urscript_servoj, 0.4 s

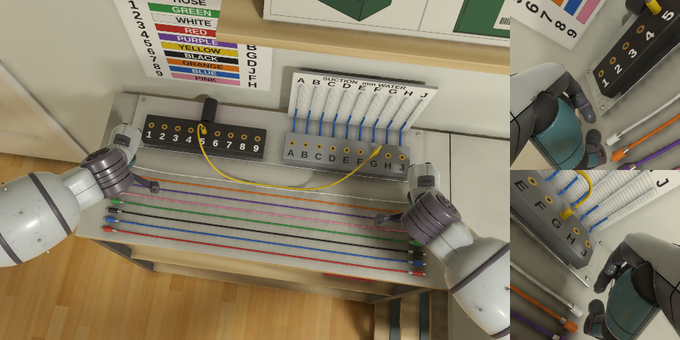R joints 136 55 -106 101 53 -69 48, 849 -355 64, 1 -34 -94, 100 1 1, 3, tips 24 42 133, 27 75 135, 9 54 93. L joints 145 57 -118 102 56 -66 51, 832 395 65, -2 35 -94, -100 -4 1, 3, tips 24 -42 133, 27 -75 135, 8 -54 93. Torso joints 291. Base. Camera 478 -9 1094, 34 6 -94, 16 -99 -1
servoj([2.3655, 0.9627, -1.8414, 1.7643, 0.9223, -1.2098, 0.8414]) # right
rq_move(249) # right
set_thumb([0.024, 0.042, 0.133]) # right
set_index([0.027, 0.075, 0.135]) # right
set_middle([0.009, 0.054, 0.093]) # right
servoj([2.5350, 0.9876, -2.0633, 1.7766, 0.9836, -1.1545, 0.8920]) # left
rq_move(249) # left
set_thumb([0.024, -0.042, 0.133]) # left
set_index([0.027, -0.075, 0.135]) # left
set_middle([0.008, -0.054, 0.093]) # left
set_torso([0.291])
set_base([0.000, 0.000, 0.0000])

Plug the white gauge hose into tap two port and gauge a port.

servoj([2.3142, 0.9426, -1.8508, 1.7695, 0.8436, -1.2061, 0.8858]) # right
set_thumb([0.024, 0.041, 0.133]) # right
set_index([0.027, 0.076, 0.135]) # right
servoj([2.4836, 0.9815, -2.0696, 1.7924, 0.9014, -1.1247, 0.9119]) # left
rq_move(250) # left
set_thumb([0.025, -0.041, 0.133]) # left
set_index([0.027, -0.076, 0.135]) # left
set_middle([0.008, -0.055, 0.093]) # left
